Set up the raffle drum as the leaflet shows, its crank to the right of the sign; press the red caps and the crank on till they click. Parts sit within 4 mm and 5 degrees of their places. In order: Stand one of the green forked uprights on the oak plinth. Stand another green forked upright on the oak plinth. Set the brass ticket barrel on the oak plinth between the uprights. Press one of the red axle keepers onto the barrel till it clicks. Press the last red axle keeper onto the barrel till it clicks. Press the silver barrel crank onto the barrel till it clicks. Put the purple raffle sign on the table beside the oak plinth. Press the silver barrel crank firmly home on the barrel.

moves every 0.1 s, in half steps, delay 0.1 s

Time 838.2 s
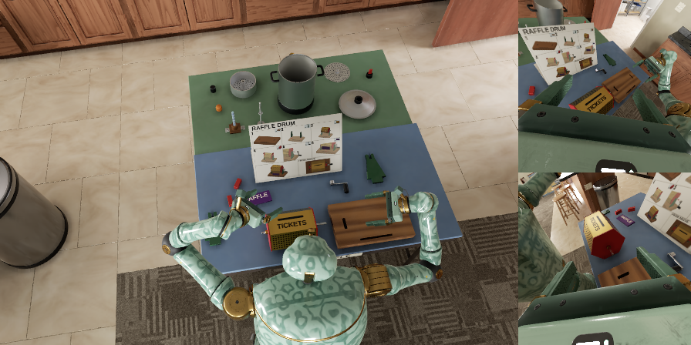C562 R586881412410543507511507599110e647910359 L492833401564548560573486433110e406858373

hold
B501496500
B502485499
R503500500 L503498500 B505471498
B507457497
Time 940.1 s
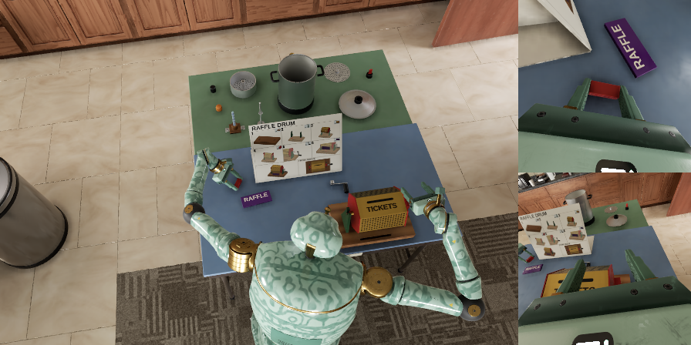C562 R629863428476542587596500527072e659870316 L457940474565571473461500408050e413895417

L500474500500500500490
L502450499
L500438500
L499438498
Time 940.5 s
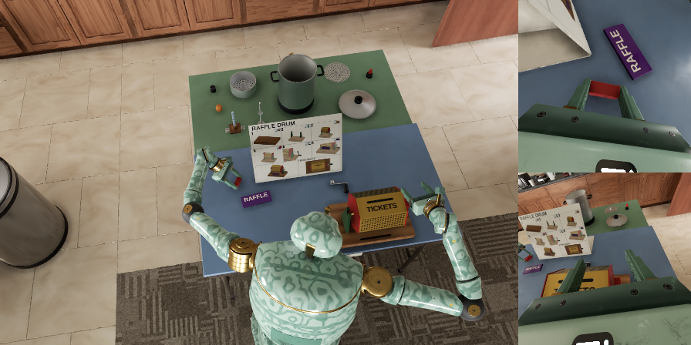C562 R629863428476542587596500527072e659870316 L457931474565571473461500408050e412891417

L500444500
L502456499
L500476497
L499492498
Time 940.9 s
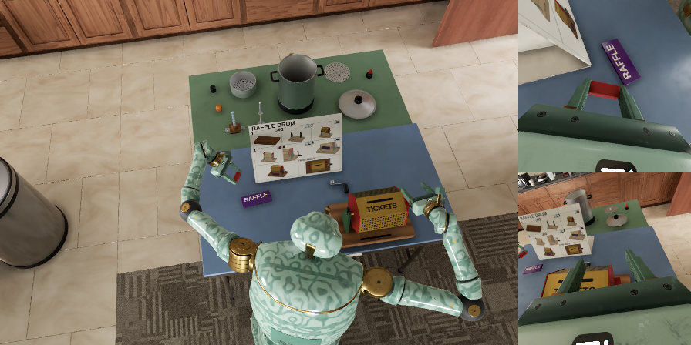C562 R629863428476542587596500527072e659870316 L457922474565571473461500408050e411888417

L500498500
hold
hold
B495495500
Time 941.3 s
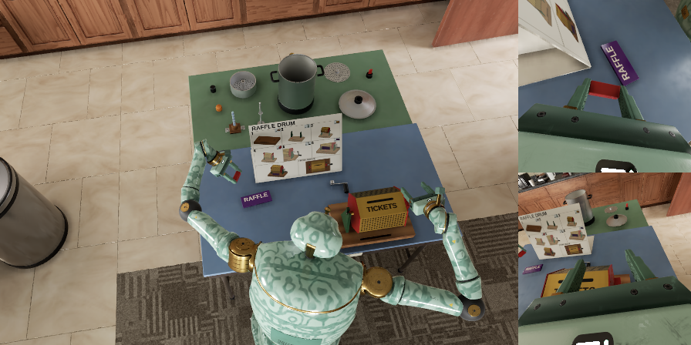C562 R629863428476542587596500527072e659870316 L457922474565571473461500408050e411888417

B487487499
B479477499
B473470499
B468465499
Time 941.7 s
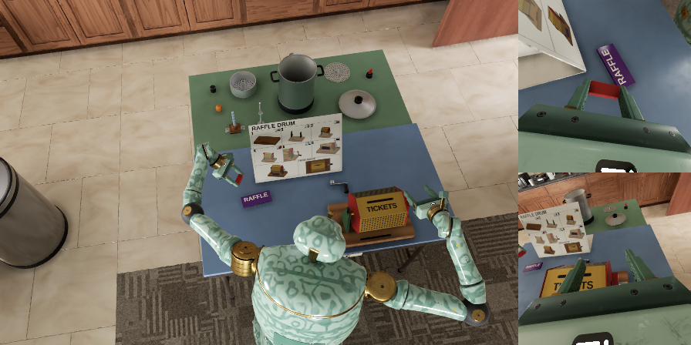C562 R634863420476542587596500526072e666870307 L462922467565571473461500408050e418888408

B466464498
B468466498
B472470498
B478477499
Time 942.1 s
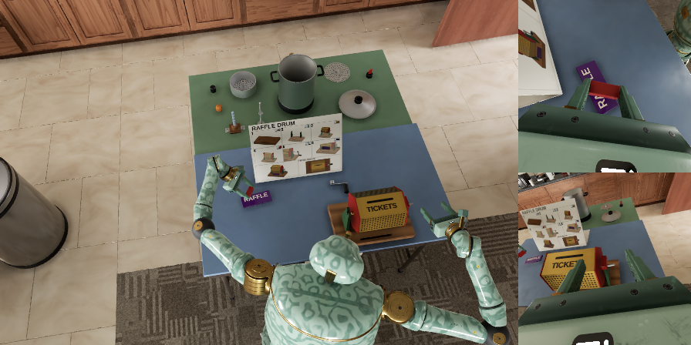C562 R648863401477542588597500526072e677870289 L476922449565571473461500408050e429888392

B486485500
hold
hold
hold
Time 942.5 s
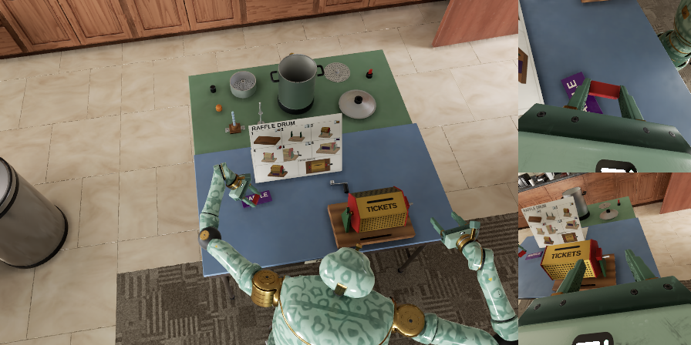C562 R650863397477542588597500526072e680870285 L478922445565571472461500408050e432888388

hold
hold
hold
hold
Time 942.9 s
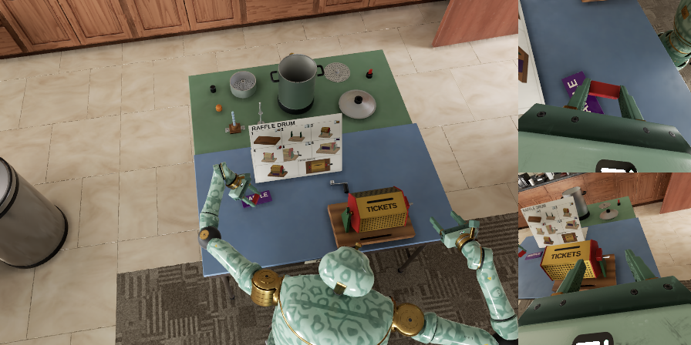C562 R650863397477542588597500526072e680870285 L478922445565571472461500408050e432888388

L520490493499496498500
L545480487500492497500
L566472481501490494500
L581466478500488493500
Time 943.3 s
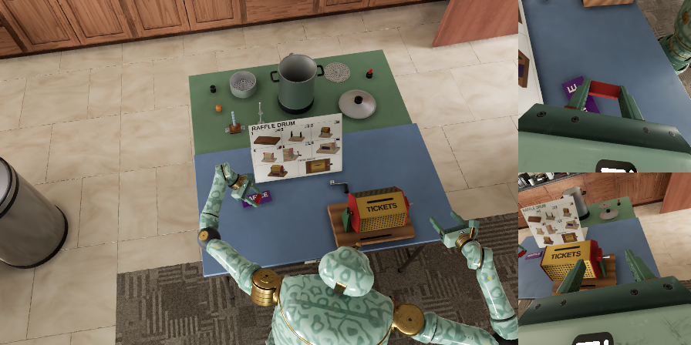C562 R650863397477542588597500526072e680870285 L487919442567570475465501406050e431890386

L595460474498484491500
L607456470497482490500
L613452468499482488500
L615452467500482490500e526536508
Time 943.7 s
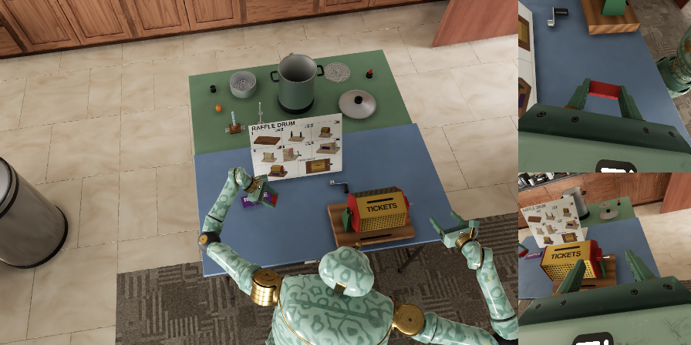C562 R650863397477542588597500526072e680870285 L505911437573566482475501403050e432895386

L615452467499480488500
L615452467499480488500
L613452468499482488500
L615450470500482490500
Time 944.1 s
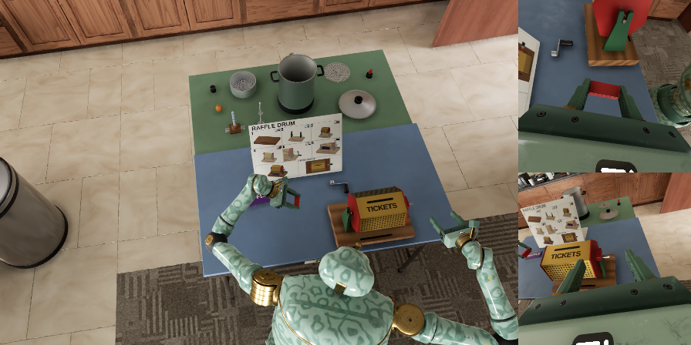C562 R650863397477542588597500526072e680869285 L532900430580560493490502400050e441901390

L615452470500480490500
L612454470500480490500e576518539
L603454471500482490500e580514538
L597458473498484491500
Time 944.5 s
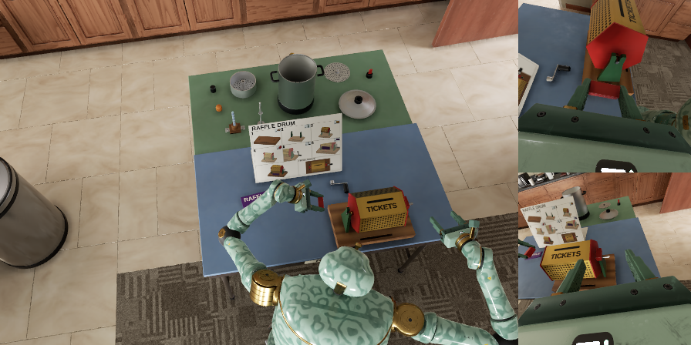C562 R650863397477542588597500526072e680870285 L555891424584555504504501400050e456905398

L587466476500486493500
L575478480500488493500
L555504487501492494500
L535530494500496497500
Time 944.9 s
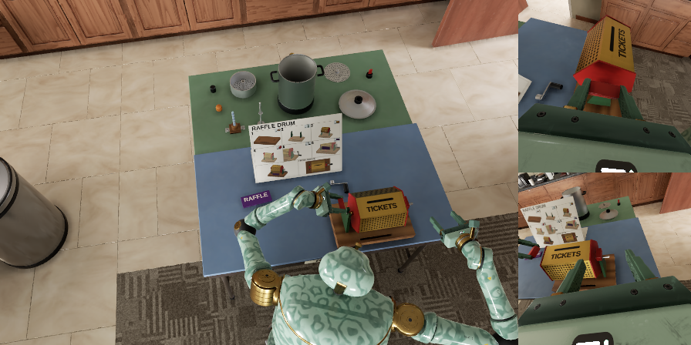C562 R650863397477542588597500526072e680870285 L571887419586551511512500401050e469905403

L519540499
L509536498
L503520500
hold
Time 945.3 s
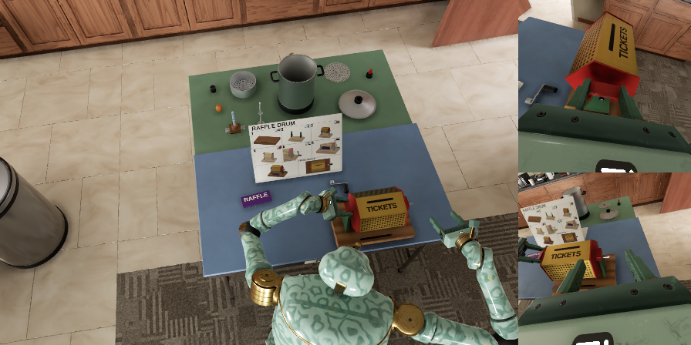C562 R650863397477542588597500526072e680870285 L574894419586550511513500401050e470909401

hold
hold
L501502494
L502506493502500499500
L504510495
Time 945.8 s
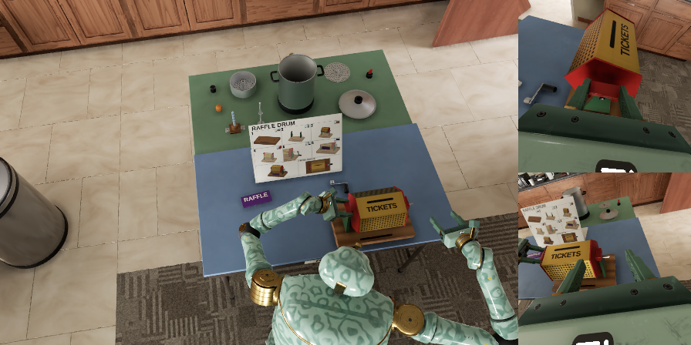C562 R650863397477542588597500526072e680870285 L574894419586550511513500401050e470910400

L503512498
L502510499
hold
L503500500
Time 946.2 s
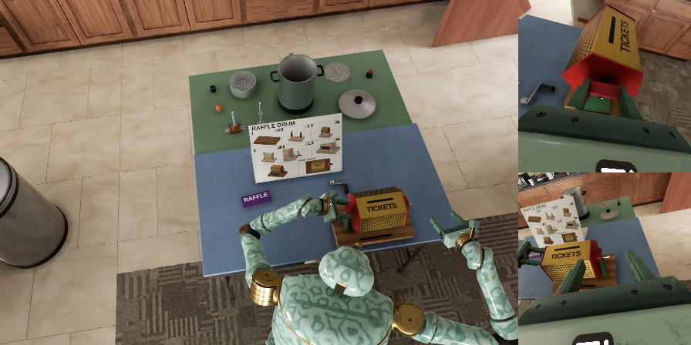C562 R650863397477542588597500526072e680870285 L575896419586550512513500401050e470911400

L507500500
L507500500
L504500499
L503502500499498506500
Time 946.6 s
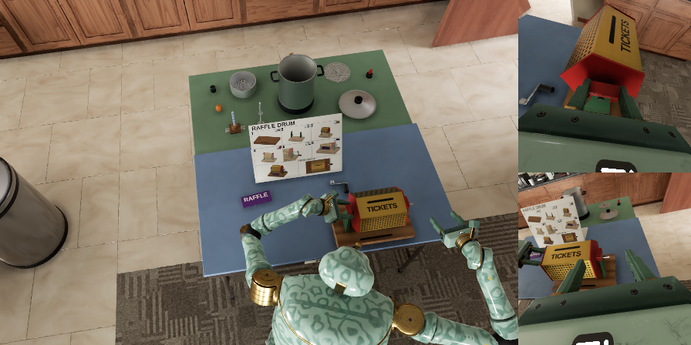C562 R650863397477542588597500526072e680870285 L576897419586550512513500401050e471911400

L500504500498498511500
L500504500499500518500
L500504500496500525500
L500504500496500528500
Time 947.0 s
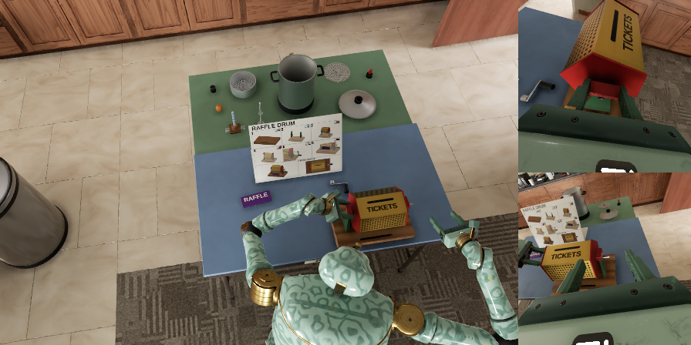C562 R650863397477542588597500526072e680870285 L576898419579561511514500401050e473905404

L499502498497500527500
L499500498497500517500
hold
hold
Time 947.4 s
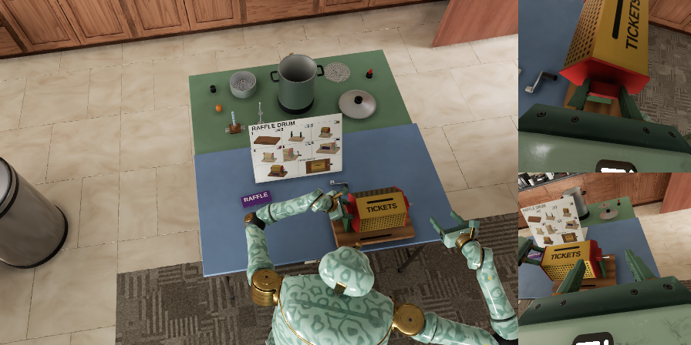C562 R650863397477542588597500526072e680870285 L576898419570570510513500401050e476898408

L499502498
L499506498
L500510500
L500512500
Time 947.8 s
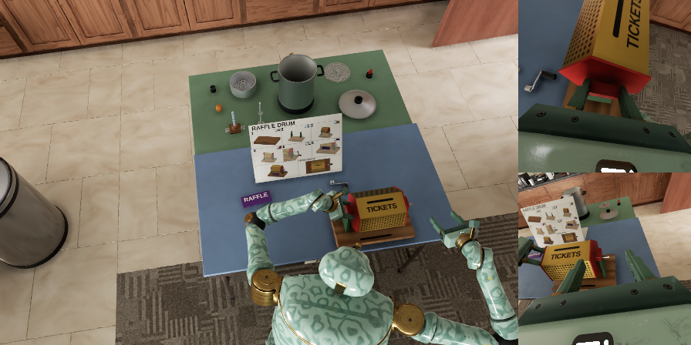C562 R650863397477542588597500526072e680870285 L576899419571570510513500401050e476899407

L499516498
L500522500500500503500
L500524500
L502524499
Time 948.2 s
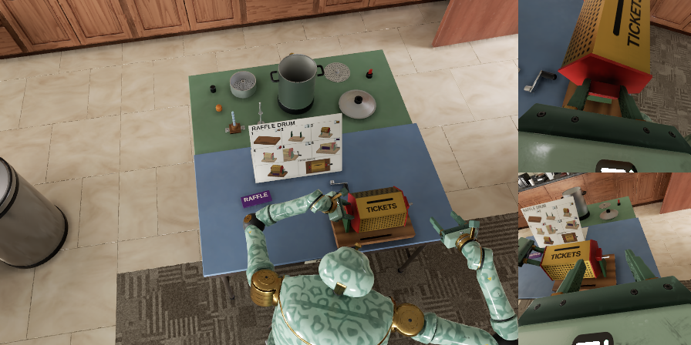C562 R650863397477542588597500526072e680870285 L576900419571570510514500401050e475899407

hold
hold
L503516500
L503506500
L502494499
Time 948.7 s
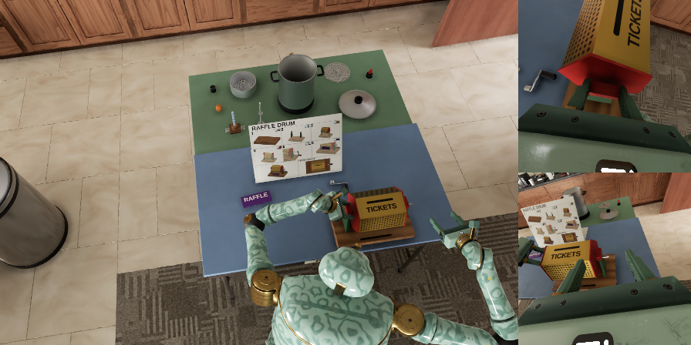C562 R650863397477542588597500526072e680870285 L576900419571570510514500401050e475899407

L500486500
L500482500
hold
L499494498
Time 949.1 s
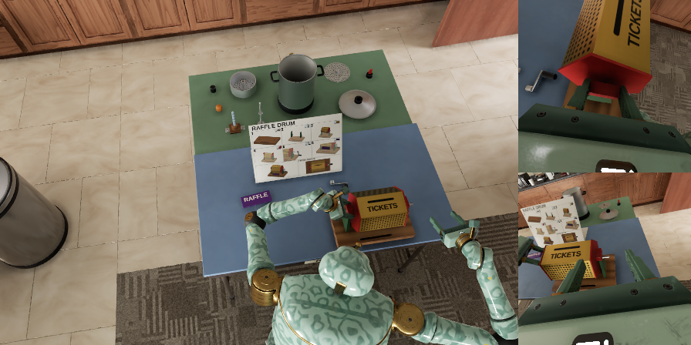C562 R650863397477542588597500526072e680870285 L577898419570571510513500401050e476897408

hold
Le502508496
L499504498
L499512498
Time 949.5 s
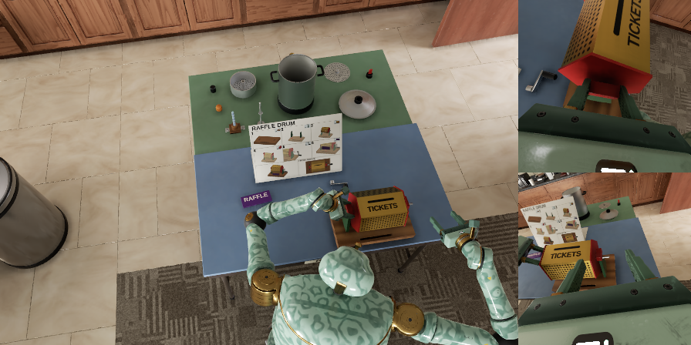C562 R650863397477542588597500526072e680870285 L576899419570571510513500401050e477898407

L499510498
hold
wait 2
L499500498500500500523
hold
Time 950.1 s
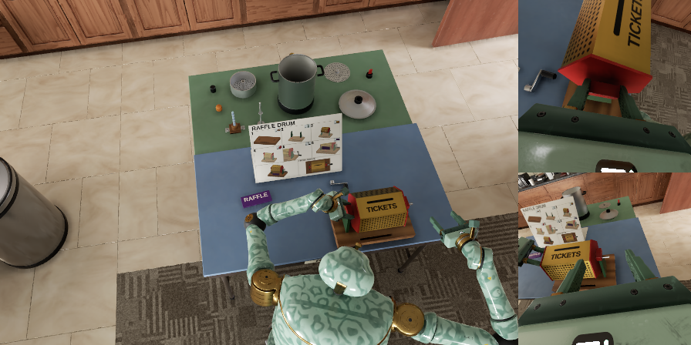C562 R650863397477542588597500526072e680870285 L576900419570571510513500401061e476899407

hold
hold
L497496500
L483480497
L466460495
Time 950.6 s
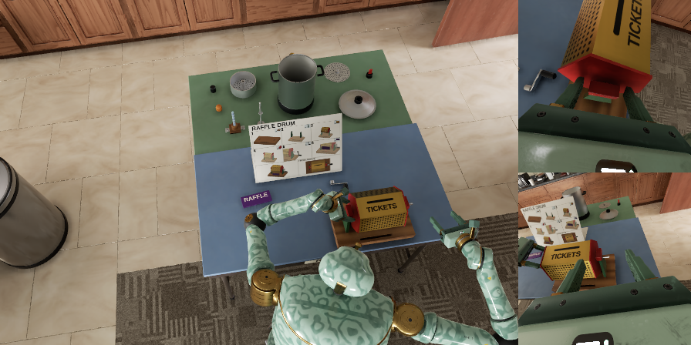C562 R650863397477542588597500526072e680870285 L576899419570571510513500401073e475898407

L454442494498498501500
L447436499497492502500
L448468514486478508500
L453508530473464515500
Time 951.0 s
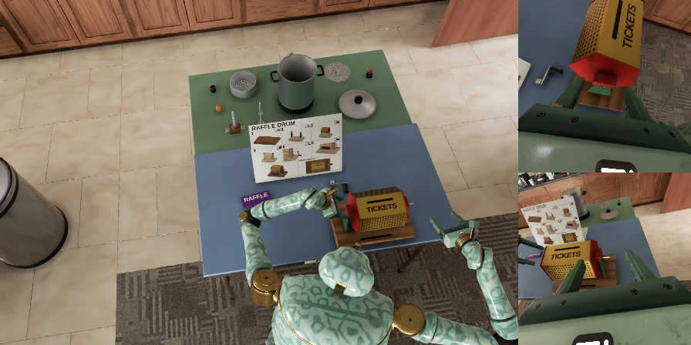C562 R650863397477542588597500526072e680870285 L565888419567573512521496402073e469891408

L458534541469456518500
L459540542467454519500
L460542540467454519500
L459540538469452518500
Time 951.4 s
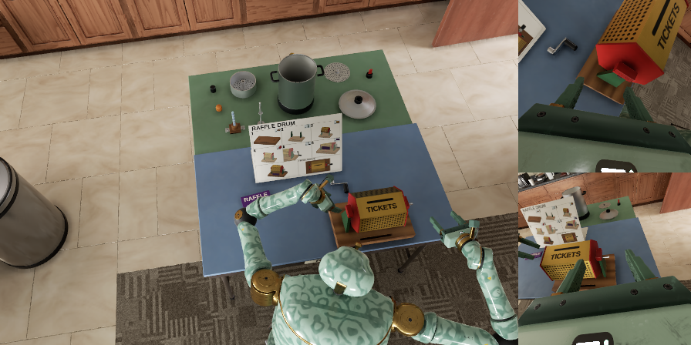C562 R650863397477542588597500526072e680870285 L556896428553584512553479418073e467888408

L460540537470454520500
L460540537470454520500
L460538537469454518500e507496502
L459538535469454518500e510498503
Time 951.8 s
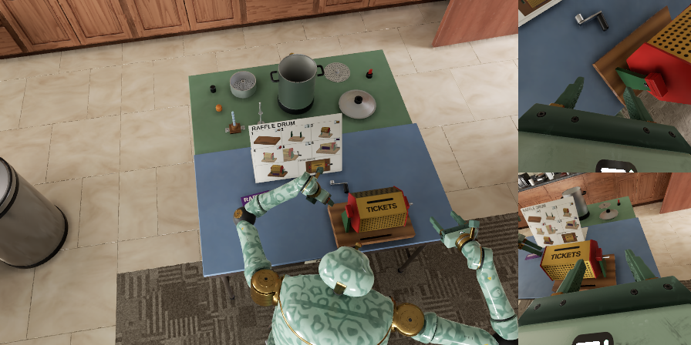C562 R650863397477542588597500526072e680870285 L549904435539592508577472442073e467887409

L461538534469454518500
L461538534470454520500
L462536536470454520500
L462536533469454518500
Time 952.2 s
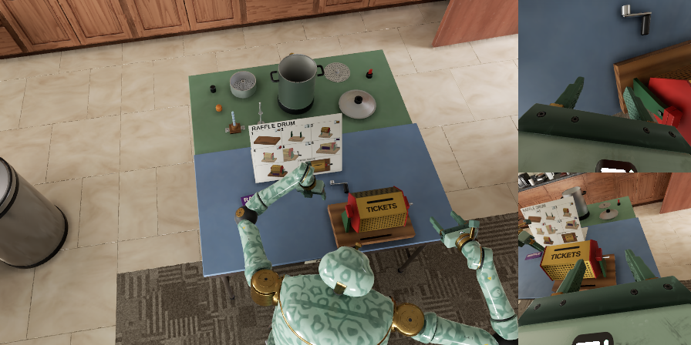C562 R650863397477542588597500526072e680870285 L539913444524597494596476483073e469885410

L465534531470456517500e516480508
L467532529473460517500
L470526527476464515500
L474524522480468513500
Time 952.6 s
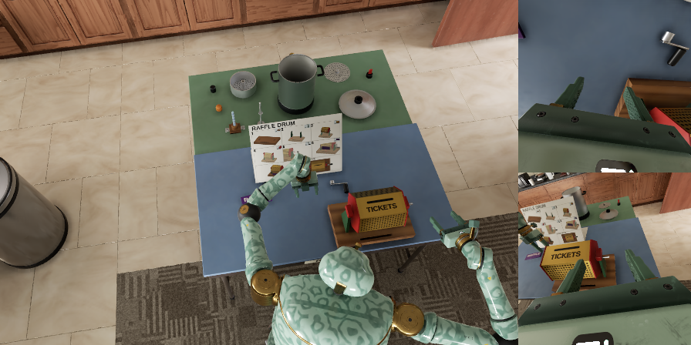C562 R650863397477542588597500526072e680870285 L532920450516597479598488517073e473882411

L477520519483474510500
L482518516484478509500
L485514513489480508500
L489510508490484507500
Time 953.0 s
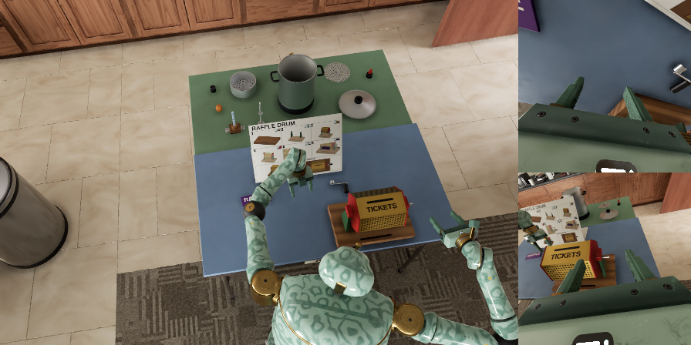C562 R650863397477542588597500526072e680870285 L529924454514595471594496533073e478881412

L494504505e510488503
hold
hold
hold
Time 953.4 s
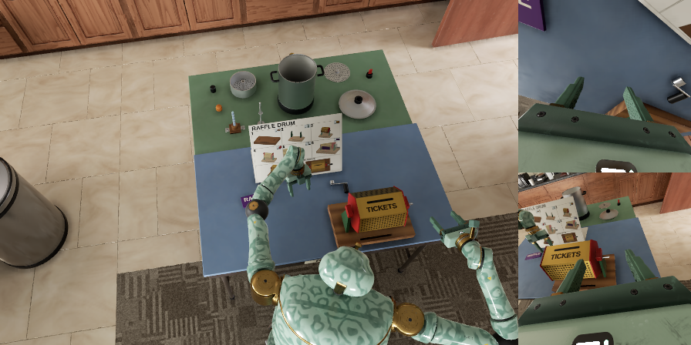C562 R650863397477542588597500526072e680870285 L528925455513594468592500538073e479879412

B500500499
B503501492
B507503480
L500500500 B512506466
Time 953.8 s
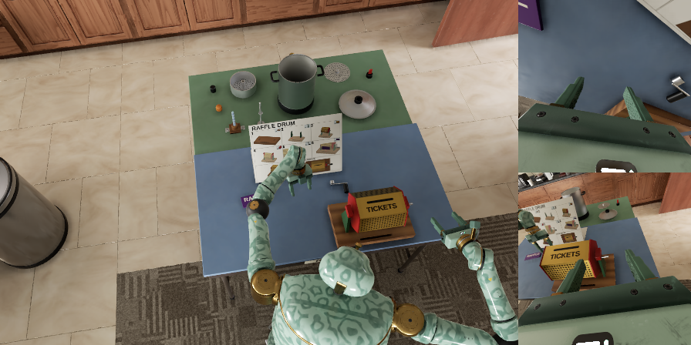C562 R654863394480542588598500522072e679870283 L534925457512594468594500535073e482879415

B516508453
B519509445
B520509441
B520509441
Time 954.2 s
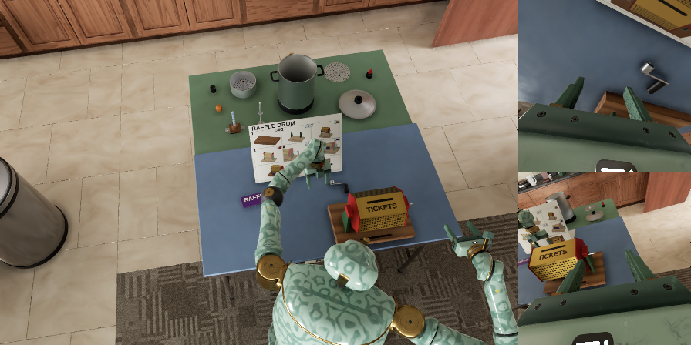C562 R668863383495542590600500506072e675870270 L559925464507594466598500519073e500879431

B519508444
B516507453
B512505464
B507503478
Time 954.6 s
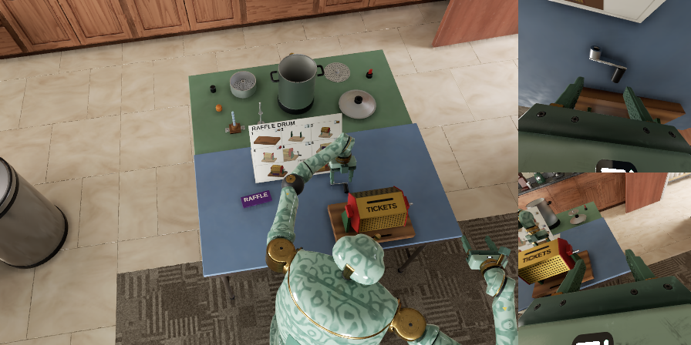C562 R677863373505542590600500494072e669870258 L579925467502594466600500507073e519879442

B503502491
hold
hold
hold
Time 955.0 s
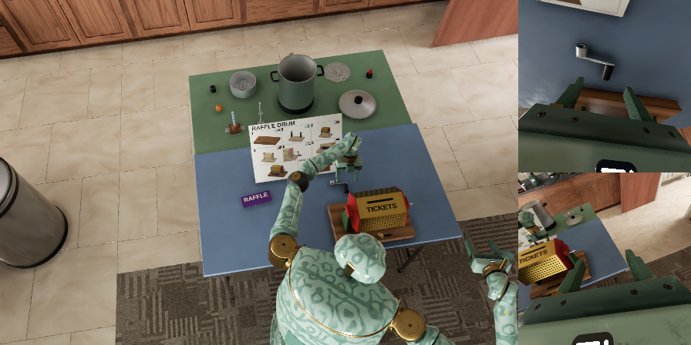C562 R678863372507542590600500492072e668870257 L581925467502594466600500505073e521879443

hold
hold
L504514495500500500476
L507528490
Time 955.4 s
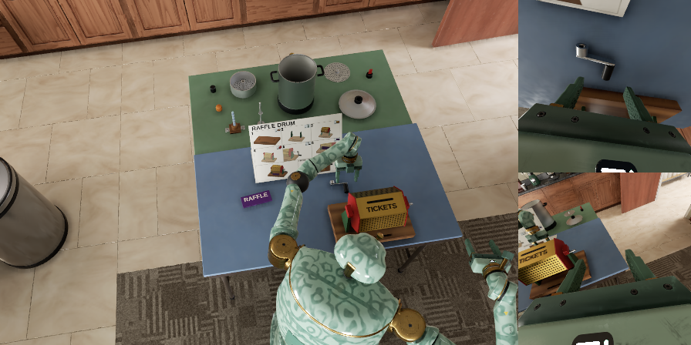C562 R678863372507542590600500492072e668870257 L581926467502594466600500505064e521880443

L507536490500502500500
L501532492
L499520496
hold
